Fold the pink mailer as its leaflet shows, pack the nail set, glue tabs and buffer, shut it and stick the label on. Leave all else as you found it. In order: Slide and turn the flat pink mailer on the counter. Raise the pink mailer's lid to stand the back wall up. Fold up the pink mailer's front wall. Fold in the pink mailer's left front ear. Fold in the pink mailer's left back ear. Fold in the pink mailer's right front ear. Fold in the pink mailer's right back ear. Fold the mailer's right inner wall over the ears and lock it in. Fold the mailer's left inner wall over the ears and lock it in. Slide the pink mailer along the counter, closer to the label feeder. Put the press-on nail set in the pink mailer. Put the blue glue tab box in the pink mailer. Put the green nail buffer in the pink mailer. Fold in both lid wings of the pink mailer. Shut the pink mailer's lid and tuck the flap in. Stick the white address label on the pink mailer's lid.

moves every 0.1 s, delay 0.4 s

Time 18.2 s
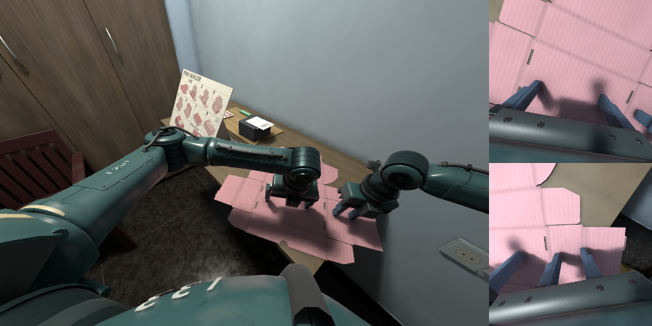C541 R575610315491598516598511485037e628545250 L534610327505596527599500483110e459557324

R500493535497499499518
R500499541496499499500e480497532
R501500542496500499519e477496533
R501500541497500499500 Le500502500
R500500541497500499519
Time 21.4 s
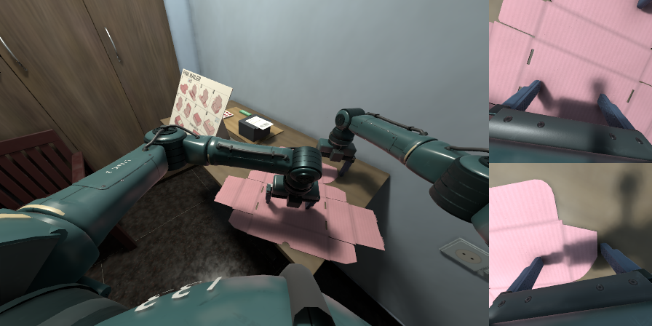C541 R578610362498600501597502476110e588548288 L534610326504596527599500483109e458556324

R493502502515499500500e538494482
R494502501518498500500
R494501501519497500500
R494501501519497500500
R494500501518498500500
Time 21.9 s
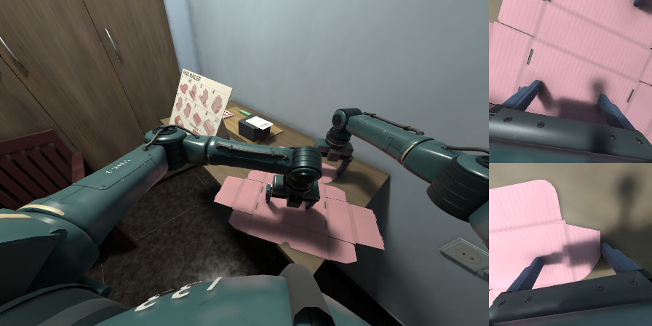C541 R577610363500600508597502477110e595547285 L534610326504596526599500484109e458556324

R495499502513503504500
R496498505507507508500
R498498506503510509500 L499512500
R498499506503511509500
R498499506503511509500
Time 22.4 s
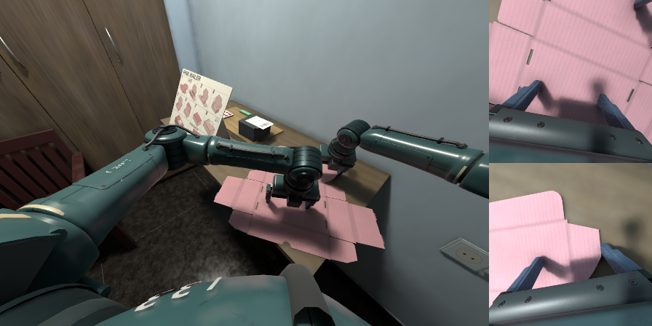C541 R576609363504592540598505479110e609545275 L534609326504596526599500484109e458555324

R498498506503510510500
R497496504504505514500
R496495501505498518500
R495494499506495520500
R495494499506495520500e515510481
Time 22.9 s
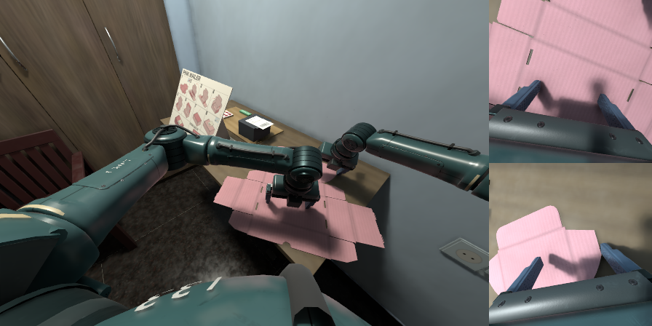C541 R577606365501589546591519462110e610547274 L534610326504596527599500485109e458556324

R495493499506495520500
R494493499506495520500
R495493499506494520500
R496494499506494520500
R499495500506495519500
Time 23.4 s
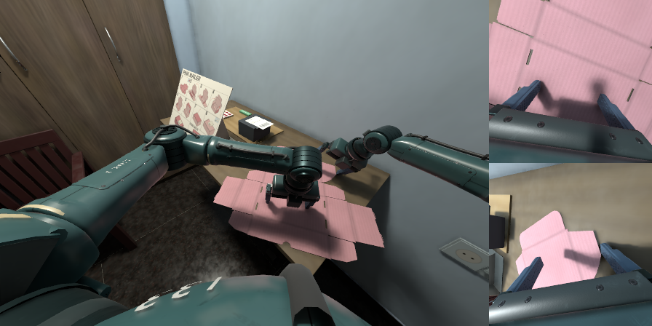C541 R578602365475581553582547467110e618552265 L534610326504596527599500485109e458556324

R499495500506495518500
R500495499506494518500
R500495499506494518500
R498495502504496518500
R494496505502497519500
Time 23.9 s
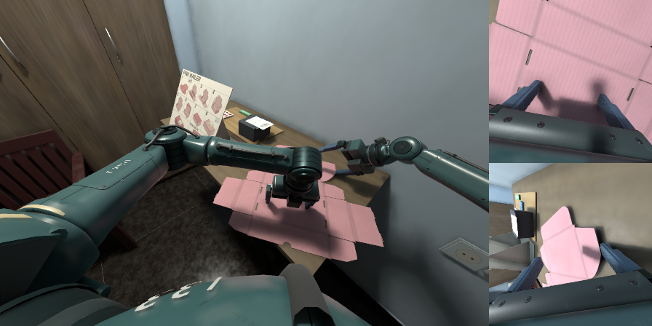C541 R579598363446562557564574481110e621562258 L534610326504596527599500485109e458556324

R485497509502497515500
R478497511503498510500e488509511
R482492505508496504500
R491487496513494500500
R497484490516493498500
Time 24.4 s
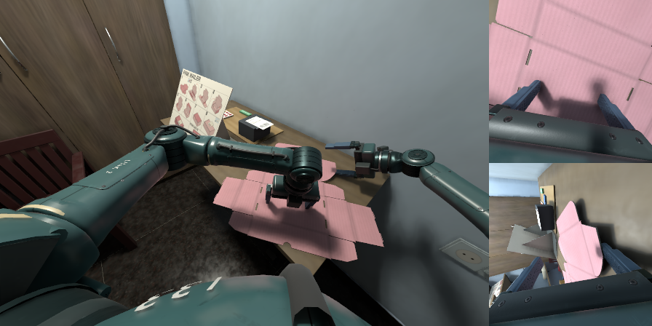C541 R578596364426537556538592490110e616572259 L534610326504596526599500485109e458556324

R498484489517492497497
R499485488516492496500
R498486487516491495496
R498487486516491494500
R498488486515491494493
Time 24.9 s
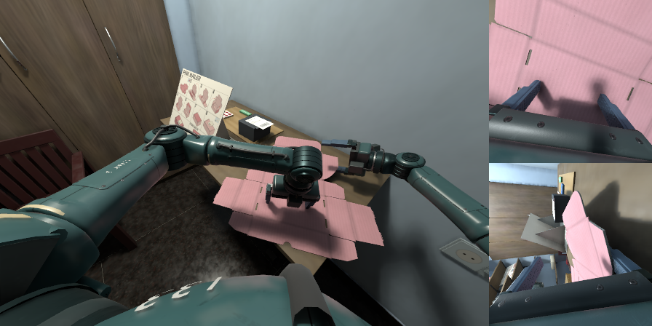C541 R571589362419523553535593513110e615575258 L534610326504596526599500485109e459556324

R498490486515492494500e504499494
R497491486515492494491e504498494
R497492485515491493500e504498495
R497493485514491493489
R498494485514492492500
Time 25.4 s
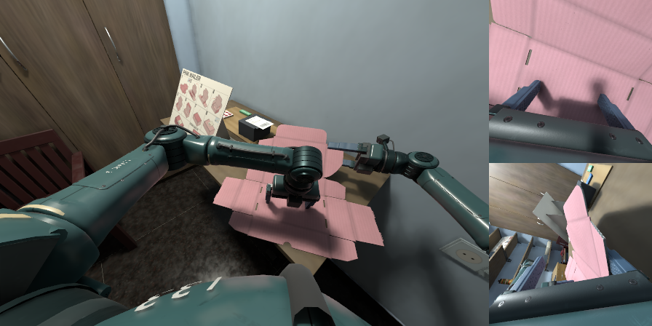C541 R570582355413517546539580546099e617576254 L534610326504596526599500485109e459555324

R497495485514492491487
R497496485514492491500
R497497485514492491485
R498498486514492490500
R497498486513493490483
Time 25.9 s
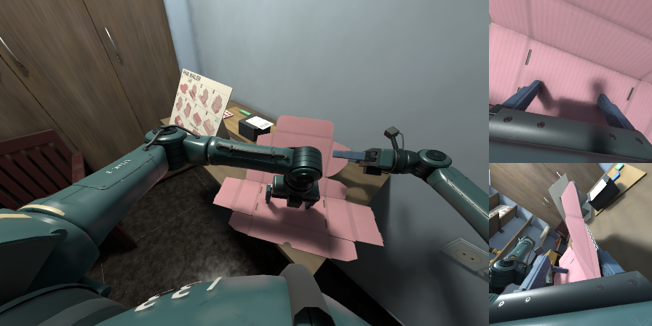C541 R568578346409518536540558571077e619575251 L534610326504596526599500485109e459556324

R497499486513494489500
R497500486513494489483
R497500486512494489500e507493491
R497500488511495490500e507492492
R498500492507496493500
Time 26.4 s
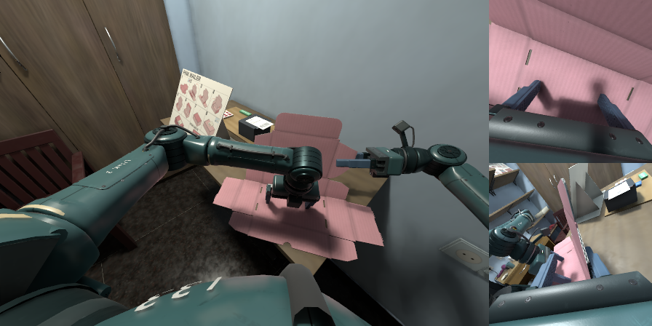C541 R567576338408527529537529588045e622574247 L534610326504596526599500485109e459556324

R500501496503498497500
hold
R501501501500500500500
R500501501
hold
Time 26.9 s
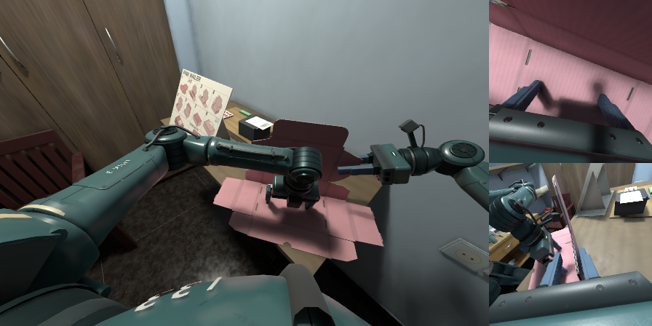C541 R565576331411537527532505595033e624571244 L534610326504596526599500485109e459556324

hold
R500501504500499500489
R500502508501498500478
R500502509501497500500
R500502509501498500478
R500502509501498499500
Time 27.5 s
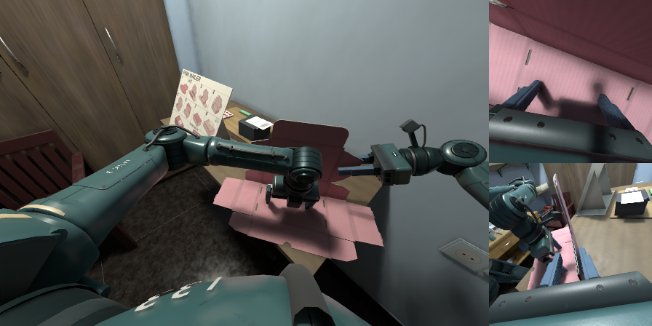C541 R565576332411538527531504595031e624571244 L534610326504596526599500485109e459556324

R499502509501498499500 L498509499499502500500
L489496498498505499500
R497501502501499500500 L477482496497509497500
R497501497504500499500 L464475496497513494500
R498501493506500498500 L456479494496516493500
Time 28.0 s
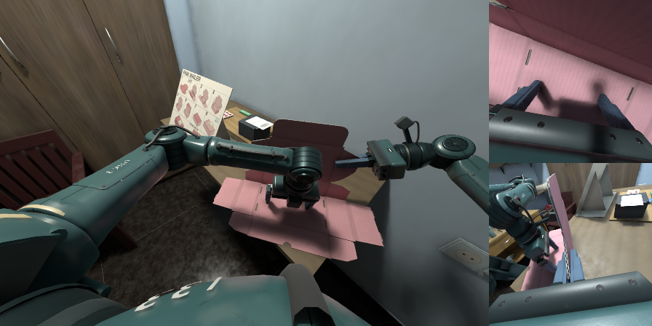C541 R565577336411538525528502596003e621572250 L534610326504596526599500485109e458556324

R498501491507500498500 L452482493496517493500
R498502491508500498500 L451482492495518495500e434489486
R498502491508500498500 L451480491495518498500
R498502491507500498500 L453478491495518501500
R498502491507500497500 L460481492496518502500
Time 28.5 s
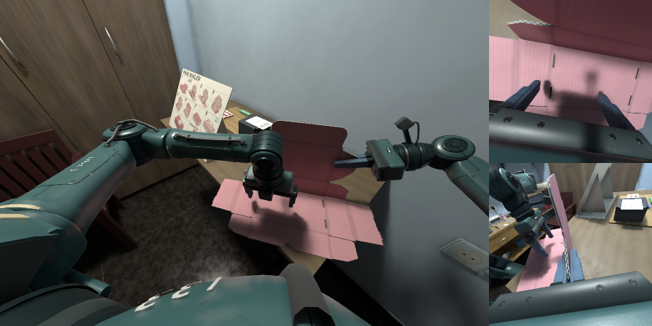C541 R564577334411537527527494596003e622573246 L515600322519597518592489462110e431553323

R498503491508500497500 L469486495497519502500
R497504489510500497500 L477491497499519502500
R496505486512500496500e506499479 L483494498500519502500
R496507483515500495500 L487496499500519502500
R495509481517500494500 L489497500501519501500
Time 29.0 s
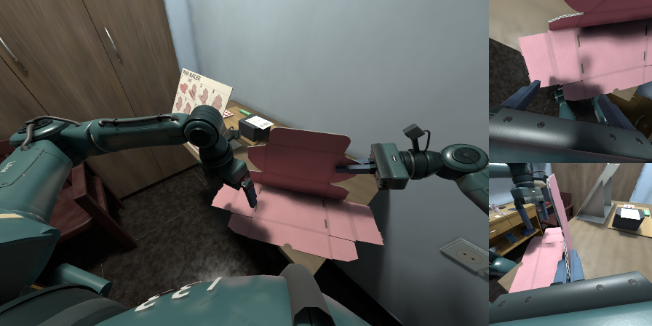C541 R563576329413536533527479594003e625574239 L492590318522597503574485434110e406547313

R495511481518500494500 L490498500501519501500
R495513481517500494500 L491498500501518501500
R495514482517500494500 L491498501501518501500
R496516483517500494500 L491498501502519501500
R496517485518500494500e499502474 L491499500502519501500
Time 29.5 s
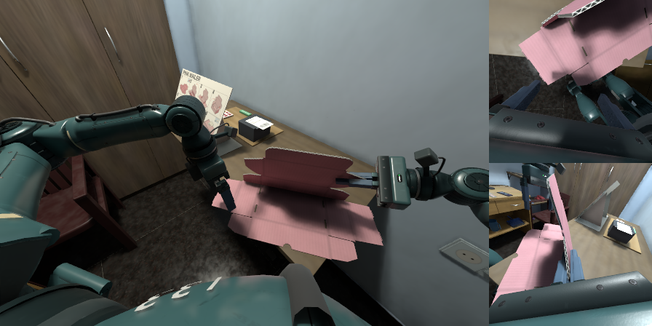C541 R560580320416532543524451584003e627575225 L485588317520598496546488412110e401546310

R496518485518501494500e497504476 L492499500501517500500
R497518486517501494500 L495499501500511500500
R497517487516501494500
R499511493510501496500
R500505498502500499500
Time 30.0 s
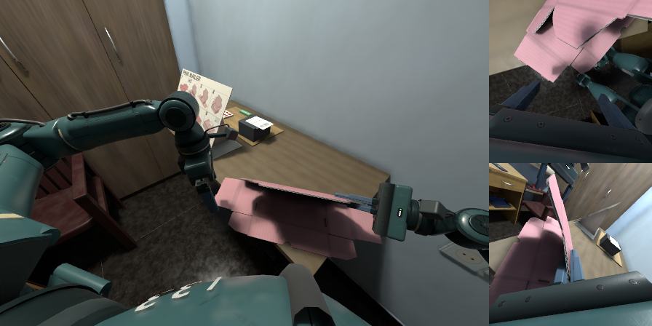C541 R558587311418523553518424562003e627577211 L480586317517598493514490401110e398546308

R502497505492499502500
R503491510484499504500
R504487513481500505500
R504486514481500505500
R505487515482500505500
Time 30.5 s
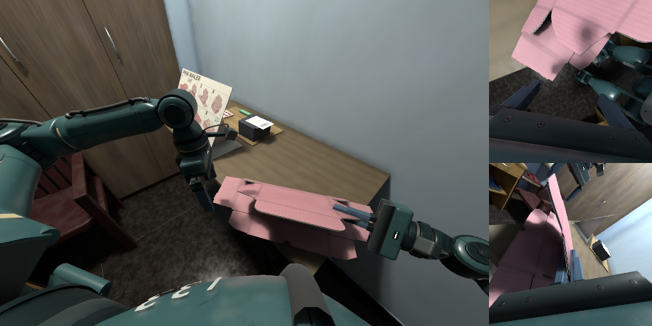C541 R557590308419520555515416552003e625580206 L479586318516598492510490401110e398546308

R505488515482500505500
R504490515482499505500
R504491516481499505500
R504492516481500505500e498495529
R505493517482500505500e497496527
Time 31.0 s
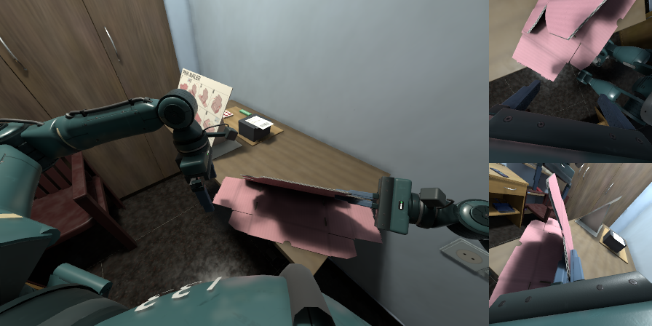C541 R559582315417530546522441578003e628575219 L479586317516598492510490401110e398546308

R505494517482499505500e496496527
R505496518481499505500
R504498518481499505500
R504499518481499505500
R504501519481499505500
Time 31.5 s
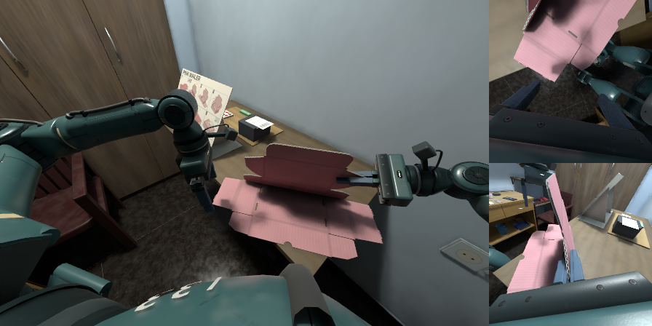C541 R562578324413536534525472593003e627573234 L479586317516598492510490401110e398546308

R504503519481499505500
R504505519481500505500
R504507519481500505500
R504509518482500505500
R503510516484500505500
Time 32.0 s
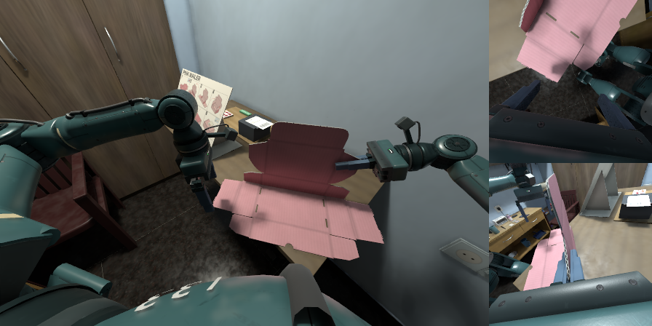C541 R565576335410538519524508597003e621571251 L479586317516598492510490401110e398546308

R501508511490500503500
R500505506495500501500
hold
R500502500500500501500
hold
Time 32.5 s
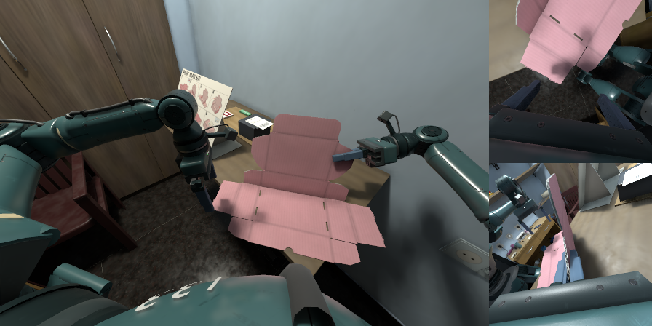C541 R567578343407535509522537590003e613568264 L479586317516598492510490401110e398546308

hold
R500502500500500500511 L514502488504506500500
R500501501500500500525 L528505476508512500500
R501500502500500501500 L534506472509514501500e533499523
R502499502500500500521e500496502 L534506474509513500496
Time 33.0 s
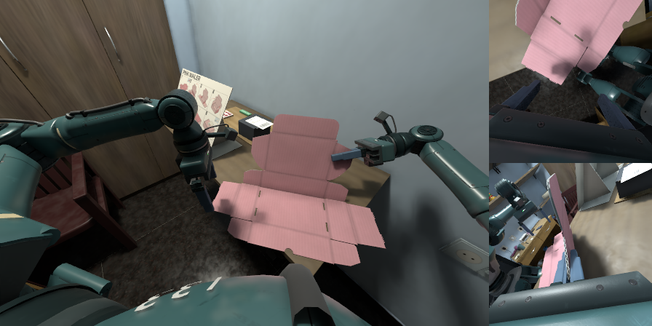C541 R567579344407535508522539589003e612568265 L479586317516598492510490401110e398546308

R507499502501501497500 L537507479511512499500
R514497501504504494509 L541509485513510497492
R522498499507506491500 L544511490514508496500
R528497499509508488505 L543513494514506495500
R530496498509509486500 L533523496511504496500
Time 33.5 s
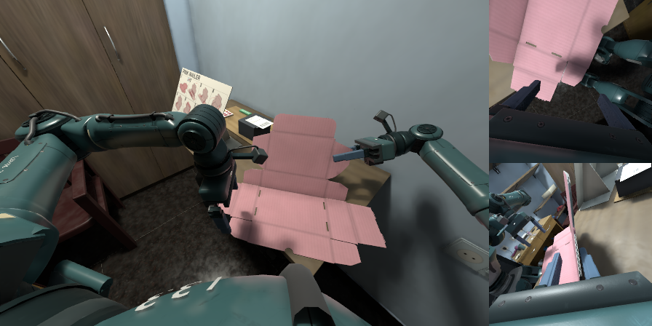C541 R568579345407536508523539589038e613566266 L497589305516599505487508401106e416545319

R528497494508507486500 L522531498507502497500
R516500483506500486500 L511522499504501498500
R502503471504494485495e515492477
R493505464501490485500e513491479
R489505462499488486493e510491483 L499500500
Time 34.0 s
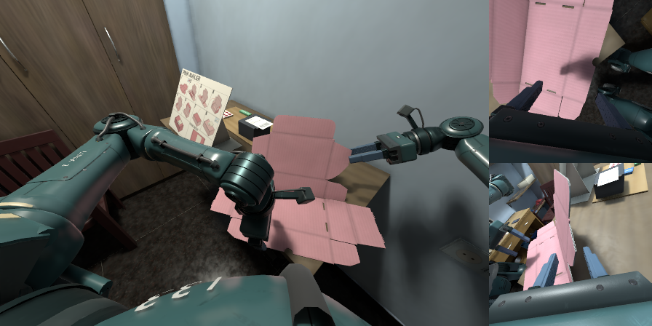C541 R582577344420553527542518589049e621563255 L516600301523594525478530407102e438551325

R484507465499488486500
R478509471499490485497
R467510484498493483500
R458511496497496483500
R452512503497498483500
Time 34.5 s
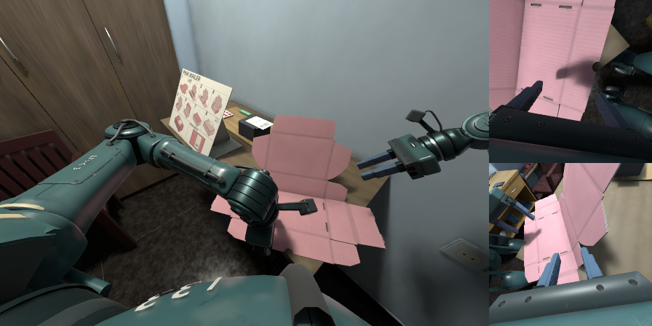C541 R579580326433573516529506596040e628559245 L517602301524594526478531407102e439552325

R452513506498499483496
R455517506498500483500
R460524505498500485500e473496536
R475534503499500491500
R490538501500500497500
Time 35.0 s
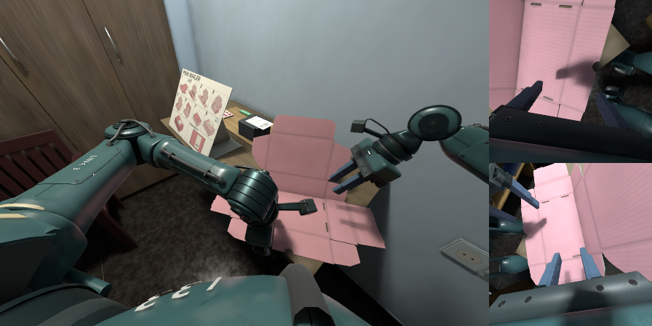C541 R557586323459591508523502597033e621557259 L517602301524594526478531407102e439552324

R498529500
R500515500
R500505500
hold
R500500500
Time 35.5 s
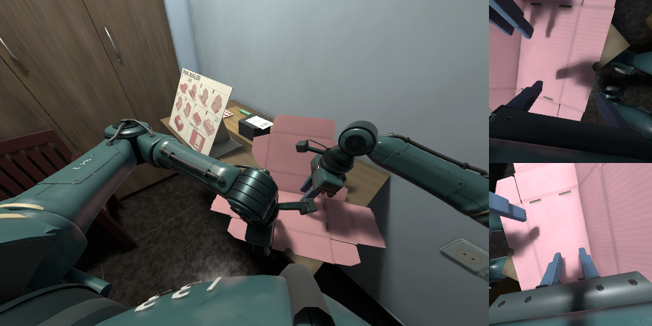C541 R545602324473596506523500597033e612560268 L517602301524594526478531407102e439552325

hold
hold
hold
R500500499
R500499499
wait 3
R500510500 L501511503
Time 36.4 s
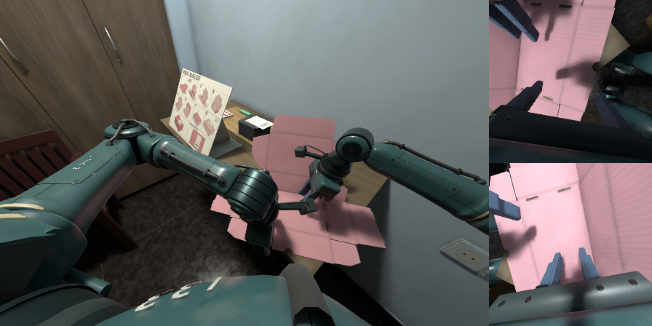C541 R545603324473596507523500597033e613561268 L517602301524594526478531407102e439552325

R500519500 L502522506
R499518500 L502526508
R499511500 L502523508
R500509500 L502513508
R500510500 L502501507
L501492505503500500500
